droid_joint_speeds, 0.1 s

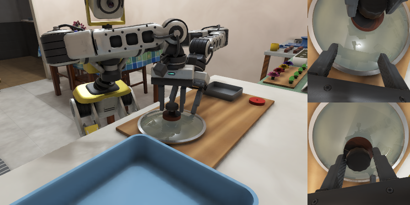R joints 100 8 -88 69 98 -97 -73, 495 -1 73, 0 0 -100, -71 -70 0, 46. L joints 96 46 -93 110 96 -54 -2, 465 64 42, 24 -53 -82, -91 -42 1, 70. Torso joints 236. Base. Camera 931 -342 339, -77 49 -42, 54 84 -1

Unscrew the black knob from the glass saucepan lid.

[0.00, 0.00, -0.01, 0.01, -0.02, 0.01, 2.09, 0.58, 0.00, 0.00, 0.00, -0.01, 0.01, 0.00, -0.01, 0.36, -0.002, 0.000, 0.000, 0.00]
